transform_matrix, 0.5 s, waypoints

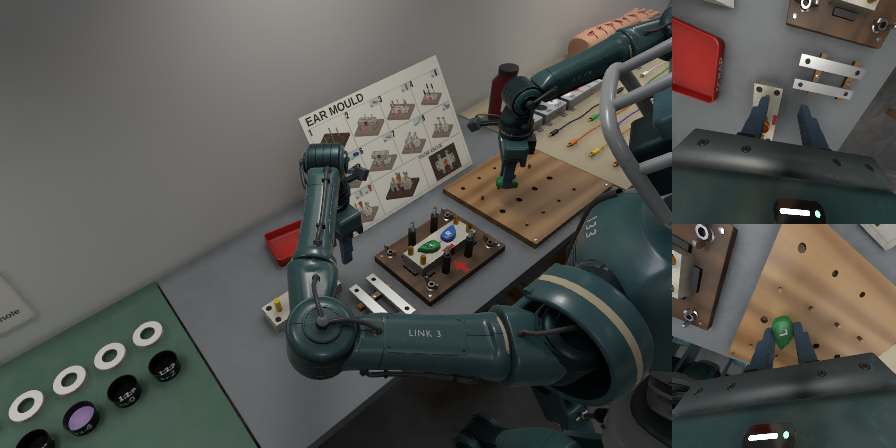R 407 -153 69, 1 -1 -100, 68 -73 1, 26. L 460 289 107, 1 -1 -100, -100 2 -1, 41. Base. Camera -76 621 751, 63 -39 -67, -60 -79 -10
right matrix: 0.729 0.685 0.010 0.407 0.685 -0.729 -0.005 -0.153 0.004 0.010 -1.000 0.069; gripper: 0.026
left matrix: -0.018 -1.000 0.005 0.460 -1.000 0.018 -0.005 0.289 0.005 -0.005 -1.000 0.107; gripper: 0.041
base: 0.000 0.000 0.000

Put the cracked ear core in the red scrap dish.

right matrix: 0.906 0.423 0.007 0.408 0.423 -0.906 -0.007 -0.160 0.003 0.010 -1.000 0.076; gripper: 0.001
left matrix: -0.042 -0.999 -0.004 0.418 -0.999 0.042 -0.015 0.169 0.015 0.003 -1.000 0.107
